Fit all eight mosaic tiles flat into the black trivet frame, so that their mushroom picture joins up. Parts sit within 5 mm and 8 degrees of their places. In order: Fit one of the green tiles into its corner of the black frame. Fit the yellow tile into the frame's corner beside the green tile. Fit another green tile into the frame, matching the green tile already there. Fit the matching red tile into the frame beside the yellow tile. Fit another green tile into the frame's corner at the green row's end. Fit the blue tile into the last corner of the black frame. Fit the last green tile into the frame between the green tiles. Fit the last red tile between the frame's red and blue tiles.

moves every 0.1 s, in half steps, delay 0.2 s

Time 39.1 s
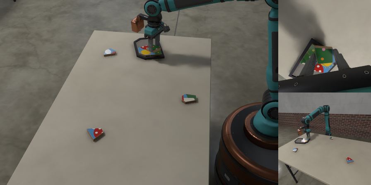C539 R515735630500600499439500421049

R496516655503574499500
R499526633503564499500
R498532601503548499500
R498532572503534499500
R499522540500520500500
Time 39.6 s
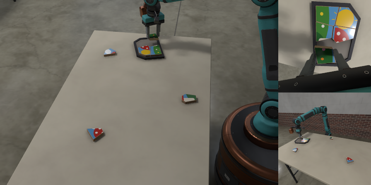C539 R514738663500600499407500463049

hold
R501502503500502500500
R501498498
hold
hold
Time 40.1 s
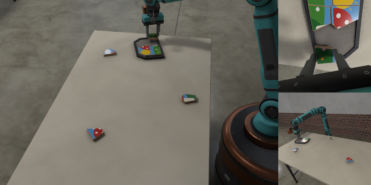C539 R514742670500600500403500475049

hold
R501496498
R500496496
hold
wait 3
R503498499
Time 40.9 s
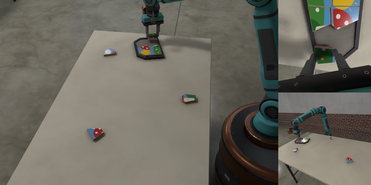C539 R514742670500600500403500475049

R503502499
R503508499
R501510498
R501512498
R501510498
R501510498
R500508500
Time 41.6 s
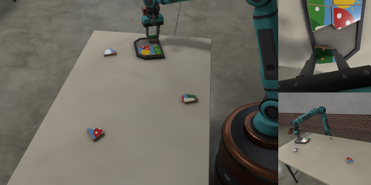C539 R514744670500600500403500475049

R502508501
R504508502
R505506503
hold
hold
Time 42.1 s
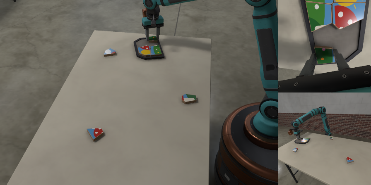C539 R514747670500600500403500475049

hold
R503500499500500500510
R503500499500500500509
hold
hold
R501496498
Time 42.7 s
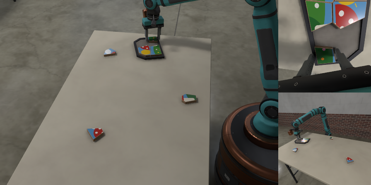C539 R514747670500600499403500475059

R501486498
R497476496502500501516
R485458490502504501500
R466446479500508500500
R435444465500512500500
R410452452500516500500
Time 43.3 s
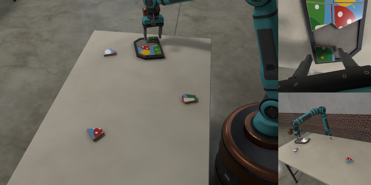C539 R514745670500600500403500475074

R389466440500520500500
R380476436500524500500
R375488433500524500500
R373494432500524500500
R373502432500524500500
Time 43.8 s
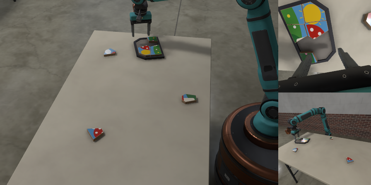C539 R495736661500600500401500487074

R375508433499524502500
R385516438499522502500
R401524447499520502500
R426530460499516502500
R447532472499510502500
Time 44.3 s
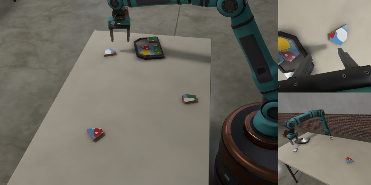C539 R468737647500600500400500505074

R472522485499506502500
R489512492
hold
R503496499500500500500
R502496501
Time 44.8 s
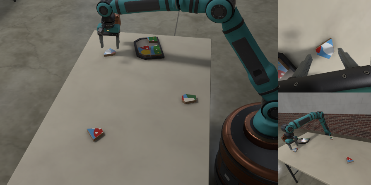C539 R456743641500600500401500513074

hold
R502500501
R501516498
R501534498
R499542497
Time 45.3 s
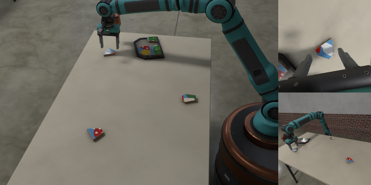C539 R456743641500600500401500513074

R501536498
hold
R503506499
hold
R503498499500500500477
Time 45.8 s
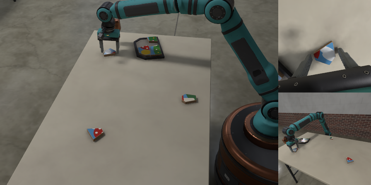C539 R456750641500600500401500513074

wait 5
R502498501500500500490
hold
R501498503
hold
hold
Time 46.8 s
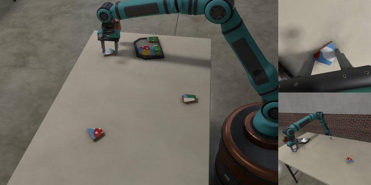C539 R456750641500600500401500513058

hold
R502488501
R505476503
R519454510500506500500
R539434521500512500500
R564428537500522500500
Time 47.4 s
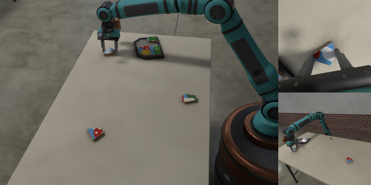C539 R456748641500600500401500513058

R586436551500530500500
R606456564500538500500
R619472571500542500500
R624488573500544500500
R623500571500544500500
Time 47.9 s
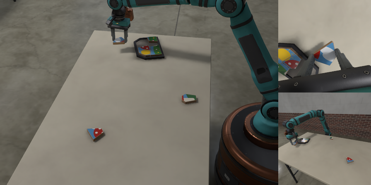C539 R472736651500600500405500532058

R612514567501540498500
R597522557501534498500
R575530542501526498500
R553530528501518498500
R530522516502510501500
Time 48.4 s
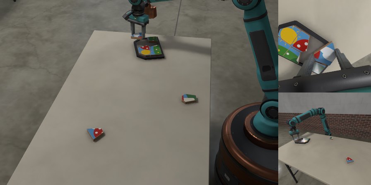C539 R496738665500600499419500558058

hold
R504500500500502500500
hold
hold
hold
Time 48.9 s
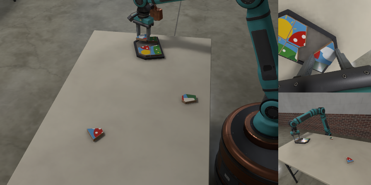C539 R501742667500600500423500564058

R501500498
R502504496
R502508496
R501510498
R503510499
R503510499
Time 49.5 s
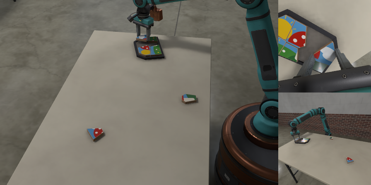C539 R501743667500600500423500564058

R503508499
R503508499
R502508501
R501508503
hold
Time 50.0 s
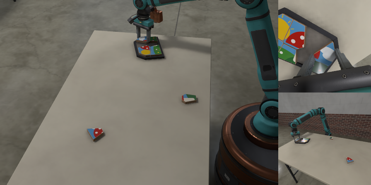C539 R501746667500600500423500564058

R500502500
hold
hold
R500498500502500501510
R500498500502500501509
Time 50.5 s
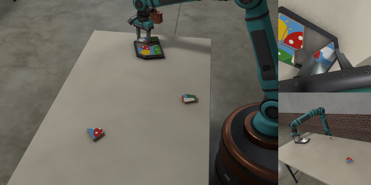C539 R501747668500600500423500564058

hold
R503498499500500500500
R503492499
R503484499
R505468487500498500514
R514452466500496500500
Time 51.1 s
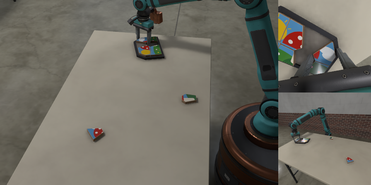C539 R501747668500600500423500564067

R528444435500490500500
R543444403500486500500
R556456375500480500500
R561470356500478500500
R567482345500476500500
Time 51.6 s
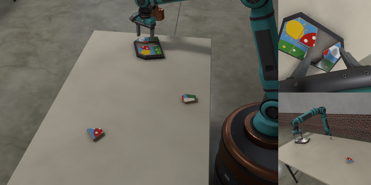C539 R505739659500600500420500560081

R567492341500474500500
R569496342500474500500
R569498342498474499500
R569498342498476499500
R569498342498476499500
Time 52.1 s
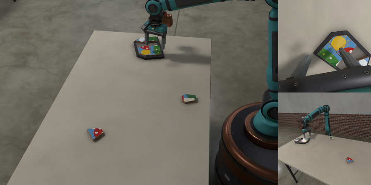C539 R516735631500600501412500547081

R569498342498476499500
R569498342497474501500
R566498343497474501500
R566498343497474501500
R567500341498476499500
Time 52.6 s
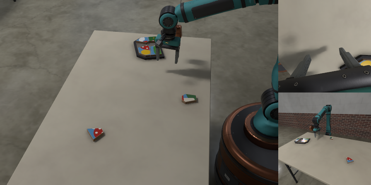C539 R532735594500600501404500529081

R569504342498476499500
R565512349498476499500
R559522366498478499500
R547528391498482499500
R535534419498486499500
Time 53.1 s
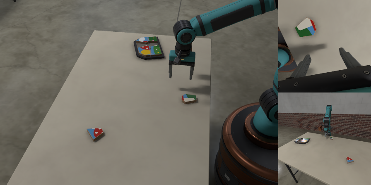C539 R544736564500600501401500513081

R524528447
R512518473
hold
hold
hold
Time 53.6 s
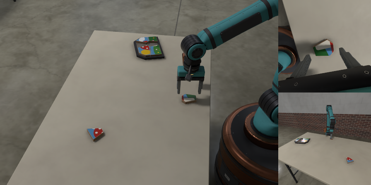C539 R552742544500600501400500501081

R503516499
R503534499
R503544499
R503536499
R503520499
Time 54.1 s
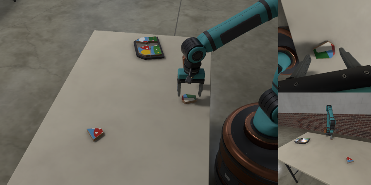C539 R552746543500600500400500501081

hold
R502500501
R502498501499498502476
hold
hold
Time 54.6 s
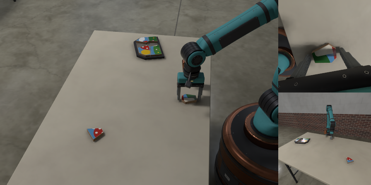C539 R553750543500600500400500501081

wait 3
R502488501500500500490
R502476505
R495452522
R486436547
R472430585500498500500
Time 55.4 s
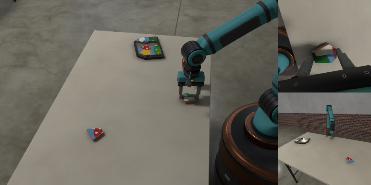C539 R553748543500600500400500501064

R463440616500496500500
R454456641502494501500
R448472656502494501500
R444486663
R443492665502494501500
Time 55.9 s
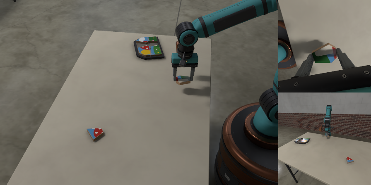C539 R546736564500600499400500498064

R445498666
R445498666502494501500
R445500666503494499500
R444498667503494499500
R444500667503494499500
